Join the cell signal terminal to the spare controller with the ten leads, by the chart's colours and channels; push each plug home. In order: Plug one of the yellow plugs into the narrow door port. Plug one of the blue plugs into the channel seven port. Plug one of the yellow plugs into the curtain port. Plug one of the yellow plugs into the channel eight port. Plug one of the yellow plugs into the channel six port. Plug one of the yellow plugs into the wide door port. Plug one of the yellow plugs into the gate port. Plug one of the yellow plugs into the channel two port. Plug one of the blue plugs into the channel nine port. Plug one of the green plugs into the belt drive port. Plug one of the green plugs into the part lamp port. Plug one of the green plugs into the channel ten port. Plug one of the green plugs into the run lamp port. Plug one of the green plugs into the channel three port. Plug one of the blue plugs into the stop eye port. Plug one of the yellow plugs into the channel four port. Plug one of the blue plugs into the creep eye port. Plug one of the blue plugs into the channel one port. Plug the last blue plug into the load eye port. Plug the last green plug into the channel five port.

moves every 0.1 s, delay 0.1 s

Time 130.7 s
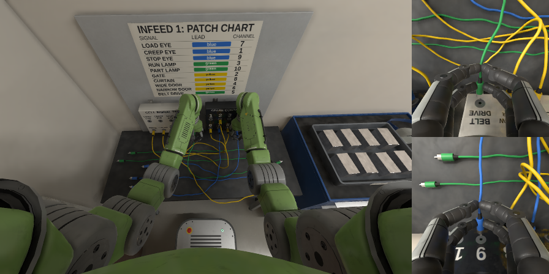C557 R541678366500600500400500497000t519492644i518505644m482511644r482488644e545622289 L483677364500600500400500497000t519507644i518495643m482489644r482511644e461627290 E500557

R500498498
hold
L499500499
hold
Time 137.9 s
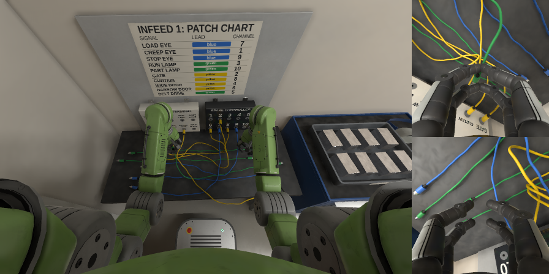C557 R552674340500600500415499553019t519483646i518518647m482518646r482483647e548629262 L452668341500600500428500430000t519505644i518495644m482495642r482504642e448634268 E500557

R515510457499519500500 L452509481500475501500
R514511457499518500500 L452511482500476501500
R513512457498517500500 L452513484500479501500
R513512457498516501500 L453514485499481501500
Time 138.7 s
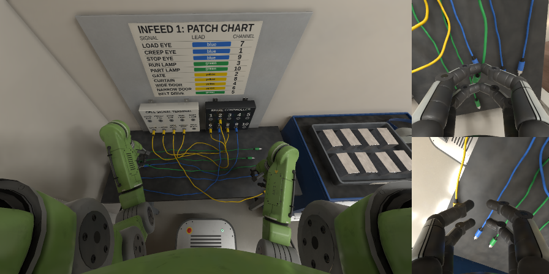C557 R563683305498600499450499587019t519483646i518518647m482518646r482483647e542633231 L413680329500600500480500402000t519505644i518495644m482495642r482504642e441641262 E500557

R500500499500500500500 L501499500500500500500
hold
hold
hold
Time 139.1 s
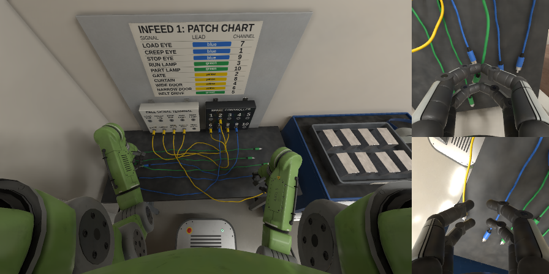C557 R563683304498600500451499587019t519483646i518518647m482518646r482483647e542633231 L412680329501600499481499402000t519505644i518495644m482495642r482504642e441641262 E500557

hold
hold
hold
hold
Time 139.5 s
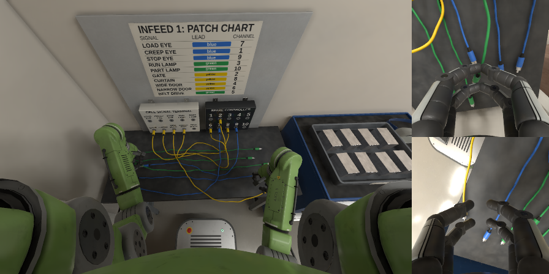C557 R563683304498600500451499587019t519483646i518518647m482518646r482483647e542633232 L412680329501600499481500402000t519505644i518495644m482495642r482504642e441641262 E500557

hold
hold
hold
hold
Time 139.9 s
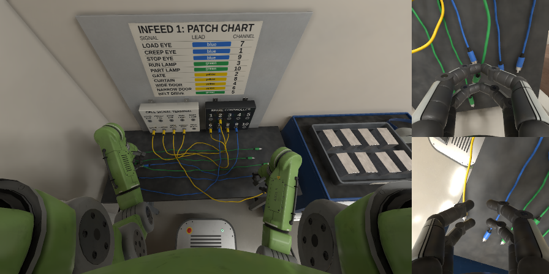C557 R563683304498600500451499587019t519483646i518518647m482518646r482483647e542633232 L412680329501600499481499402000t519505644i518495644m482495642r482504642e441641262 E500557

Re501508501 Le500499500
hold
Re501510503 Le500499500
L500499499
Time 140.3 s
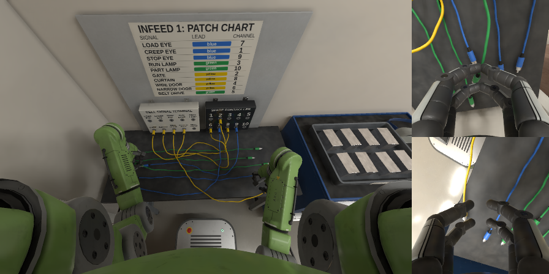C557 R563683304498600500451499587019t519483646i518518647m482518646r482483647e543635232 L412680329501600499481499402000t519505644i518495644m482495642r482504642e441640262 E500557

hold
hold
hold
B496500500
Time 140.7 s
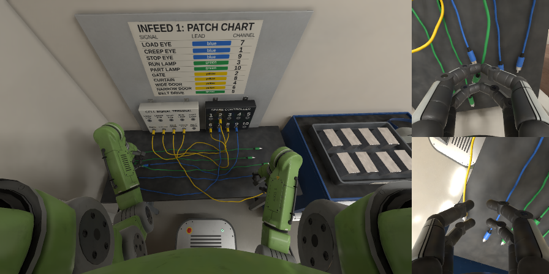C557 R563683304498600500451499587019t519483646i518518647m482518646r482483647e543636232 L412680329501600499481499402000t519505644i518495644m482495642r482504642e441640262 E500557

B486500500
B477500500
B479500500
hold
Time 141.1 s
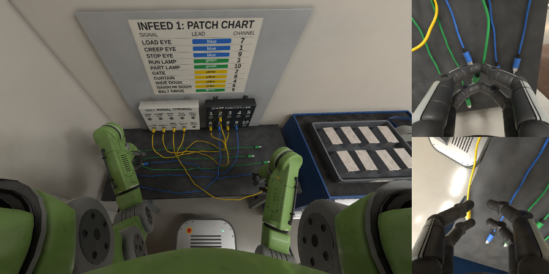C557 R563683303498600499451499587019t519483646i518518647m482518646r482483647e542635229 L412680328501600499481499402000t519505644i518495644m482495642r482504642e441640259 E500557

hold
hold
hold
hold
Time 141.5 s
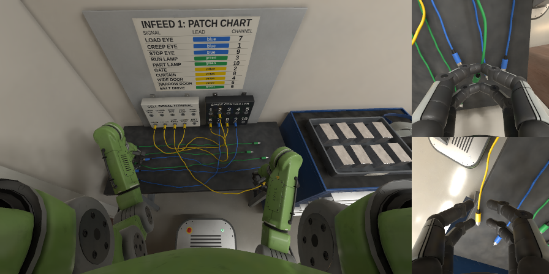C557 R563683305498600500451499587019t519483646i518518647m482518646r482483647e543636233 L412679330500600500481500402000t519505644i518495644m482495642r482504642e441640263 E500557

hold
hold
hold
hold
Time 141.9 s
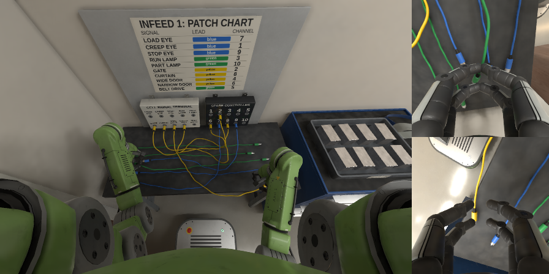C557 R563683304498600500451499587019t519483646i518518647m482518646r482483647e542636232 L412679329501600499481500402000t519505644i518495644m482495642r482504642e441640262 E500557

hold
hold
R500500500 L500500500
hold
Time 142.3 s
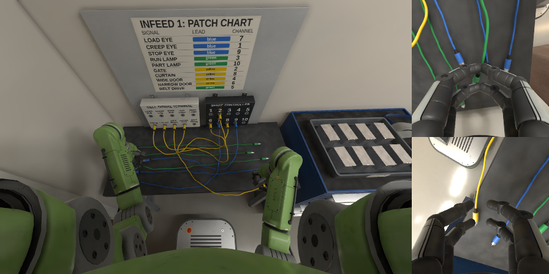C557 R563683304498600500451499587019t519483646i518518647m482518646r482483647e543636232 L412680329501600499481499402000t519505644i518495644m482495642r482504642e441640262 E500557

hold
hold
R501500499 L499500499
R503502500499502500500 L491502503500498500500
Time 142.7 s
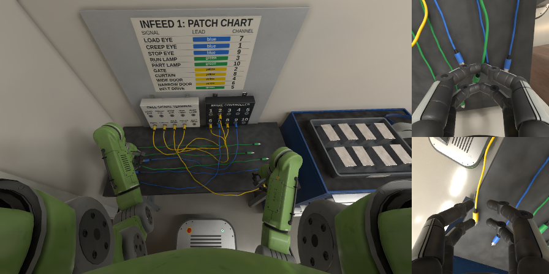C557 R563683304498600500451499587019t519483646i518518647m482518646r482483647e543636232 L412679329501600499481500402000t519505644i518495644m482495642r482504642e441640262 E500557

R506504501499504500500 L481504506500496500500
R508505501499506500500 L471507509500494500500
R509506501499506500500 L468510511501494501500
R508505501500505500500 L478514509501495501500
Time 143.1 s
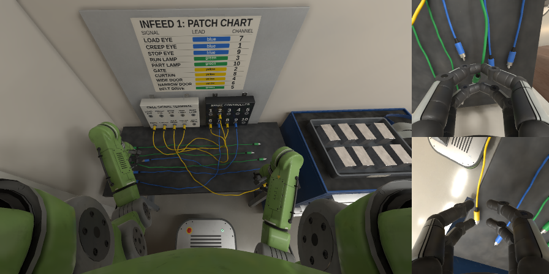C557 R566685304497600498456500590019t519483646i518518647m482518646r482483647e542636234 L403682332501600499487499401000t519505644i518495644m482495642r482504642e437640267 E500557

R507504500500504500500 L493518506
R505503499500503500500 L503518503
L507514501i500533476
L506508500t500484491i500524485m500522488r500478487
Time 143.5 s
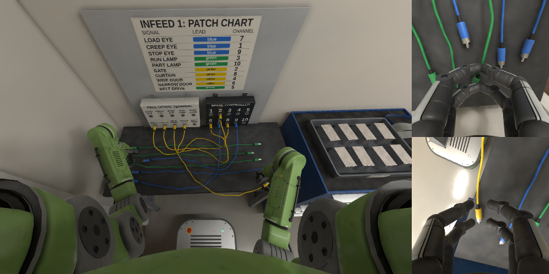C557 R568686305497600498461500592019t519483646i518518647m482518646r482483647e543637235 L400689335500600499491499400000t519505644i518495644m482495642r482504642e437641268 E500557

R500499499 Lt500499499i500504497m500504499r500497499
L500500499t500510503i500489503m500490504r500511504
Lt500512503i500486503m500488504r500513504
hold
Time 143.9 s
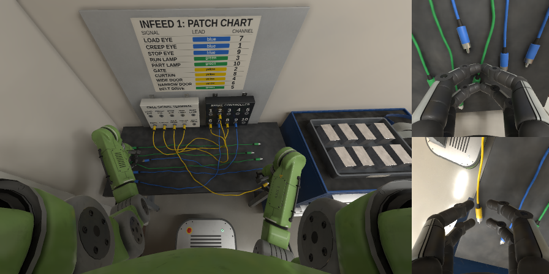C557 R568686305497600498461500592019t519483646i518518647m482518646r482483647e543637235 L401691335500600500490500400003t519511645i518492645m482491644r482509645e437641268 E500557

Li500494501r500506501
Lt500501500r500502500
L500498499
L500494499500500499500
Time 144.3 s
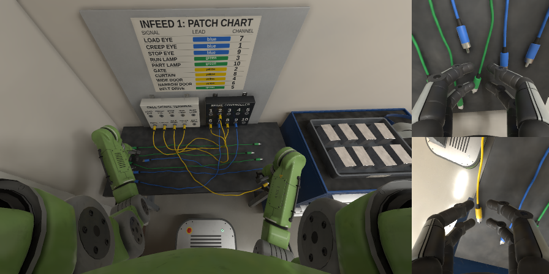C557 R568686305497600498461500592019t519483646i518518647m482518646r482483647e543637235 L401691335500600500490500400019t519518647i518482647m482483647r482517647e437641268 E500557

L500490499500500498500
L500489499500499498500
L500490499
L500493499500500499500
